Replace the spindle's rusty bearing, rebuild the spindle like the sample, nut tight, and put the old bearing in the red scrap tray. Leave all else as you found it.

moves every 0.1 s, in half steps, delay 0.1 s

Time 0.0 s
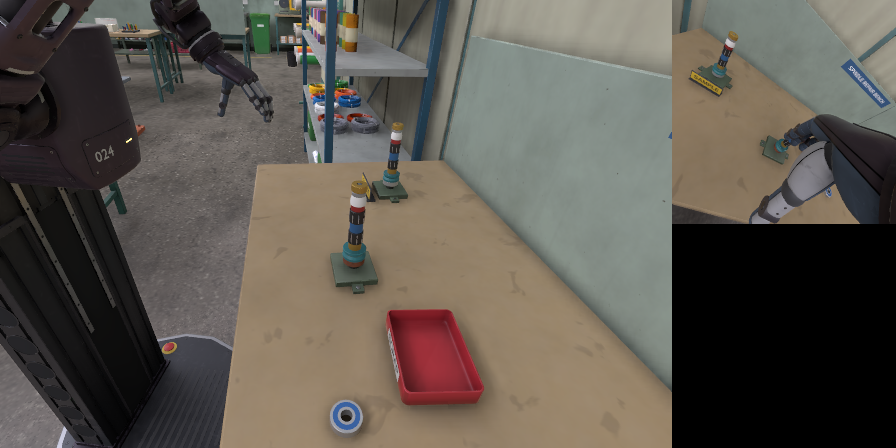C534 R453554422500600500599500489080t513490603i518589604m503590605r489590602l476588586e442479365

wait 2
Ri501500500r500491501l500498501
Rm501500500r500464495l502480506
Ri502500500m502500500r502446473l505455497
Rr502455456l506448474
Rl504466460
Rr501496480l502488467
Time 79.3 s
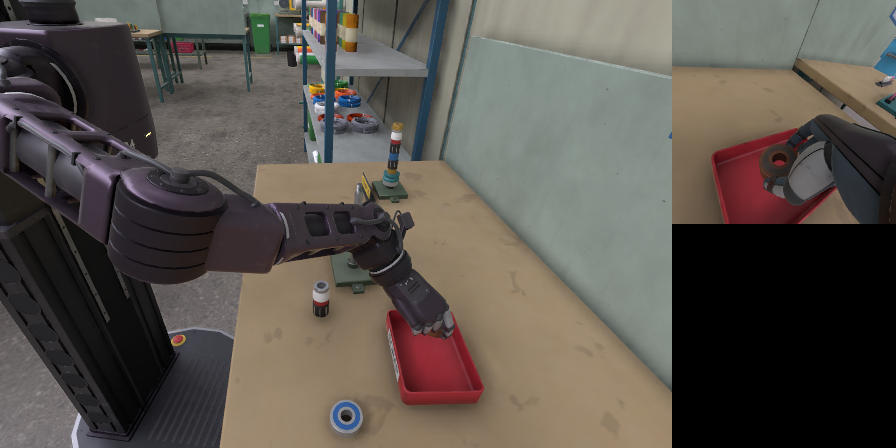C534 R539613341526594521564500423021t514520604i512569605m506538553r491536547l482535543e461548312

Rt503540479
hold
hold
R499508501
R501522501
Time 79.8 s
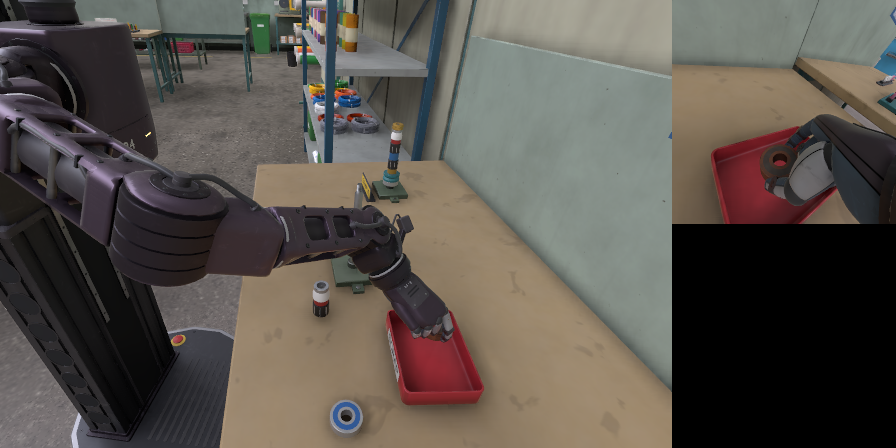C534 R539614341527594521564500423021t513520604i512569604m506538553r491536547l482535543e461549312

R501540501
R501548501
R499542501
R499528501t503531487i505462488
R497514503t501511498i502486499
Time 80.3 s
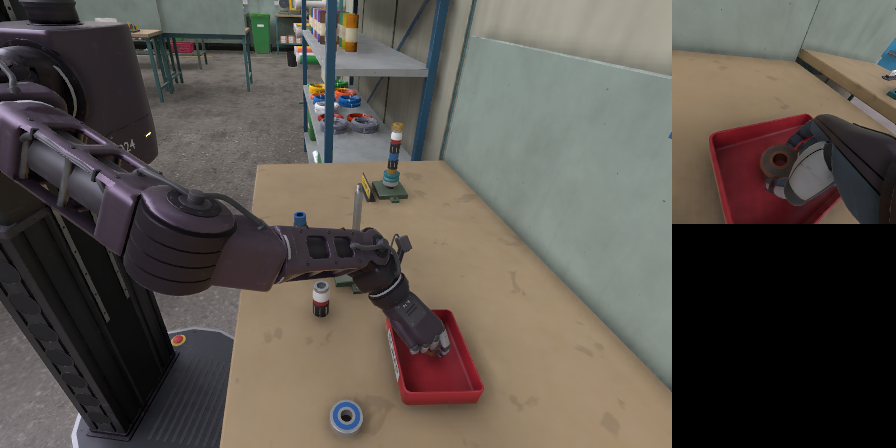C534 R540624341526594521564500423020t513520604i512569605m506538553r491536547l482535543e461554315

R499506501500500500500t500499500i499501500
Rt500497500i498504500
Rt501496500i499506500
R499494501t501478499i500516499m500499504r500499504l500498502
R499492501i500514500m500498506r500499503l500499502
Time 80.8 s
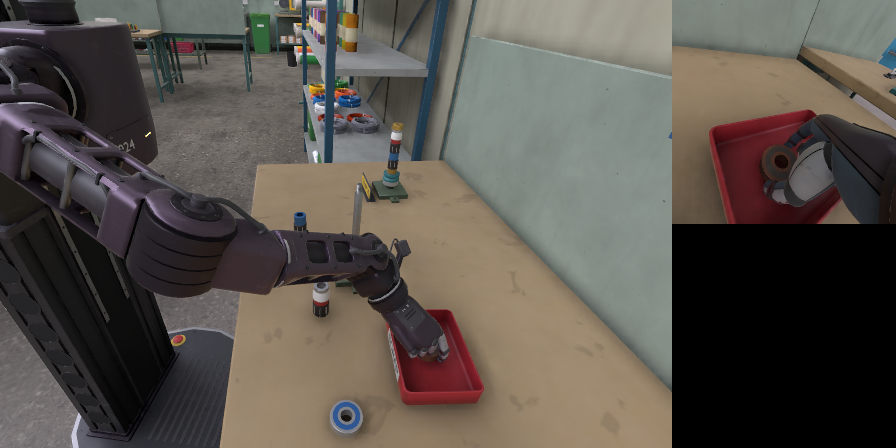C534 R540626341526594522564500423028t513515604i512574605m506538553r491536547l482535543e461556316

R499492501t500486499i501506500m500498506r500498506l500499503
Rt500497500i501495501m500500505r500500503
Rm500501504r500501503l501498503
Rr500500502l501498503
Rr500500502l501499503
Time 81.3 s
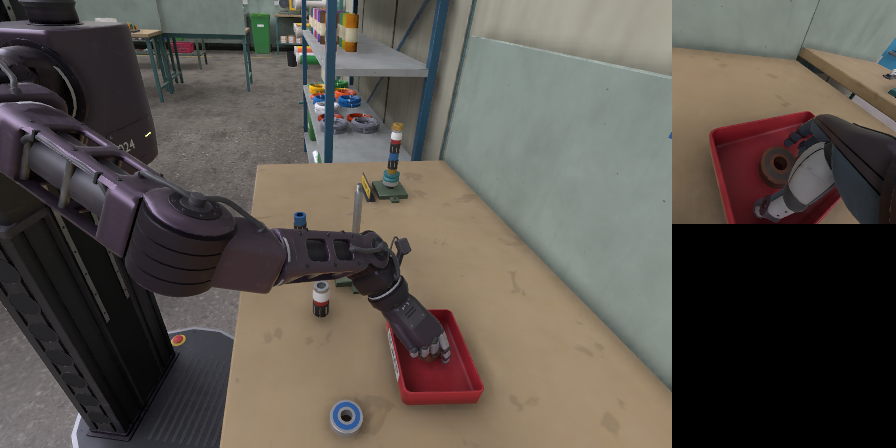C534 R540625341526594522564500423047t513498604i513580605m506536561r491535553l482533547e461555316

hold
Rr500499501
R497492500t500504500i500497500
R496480499t500511501i500491501m500500499r500499499l500500499e501482490
R491460495t500501500i500499500m500500501r500500501l500500501
R484442491501500499500r500500501
